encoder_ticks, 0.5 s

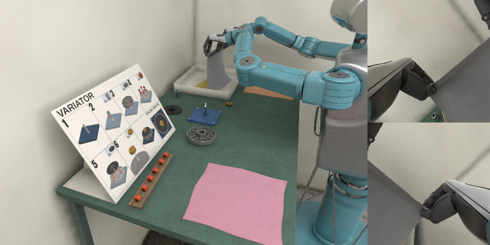R joints 96 26 -56 68 42 -51 28, 806 -166 205, 48 11 -87, 85 18 50, 0, tips 16 32 123, 22 45 124, 5 46 125. L joints 102 2 -68 65 14 -82 67, 764 30 206, 49 11 -87, -85 -19 -50, 0, tips 16 -34 123, 20 -46 124, 4 -43 124. Torso joints 159. Base. Camera -37 1072 565, 59 -63 -50, -73 -68 0
3143,2340,1406,2818,2530,1465,2362,0,16,32,123,22,45,124,5,46,125,3204,2066,1277,2785,2203,1117,2806,0,16,-34,123,20,-46,124,4,-43,124,159,0,0,2048

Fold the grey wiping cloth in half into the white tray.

3116,2305,1401,2745,2490,1562,2356,0,17,45,120,20,36,120,4,41,122,3184,2063,1235,2731,2158,1199,2849,0,17,-46,119,19,-36,120,4,-41,122,159,0,0,2048
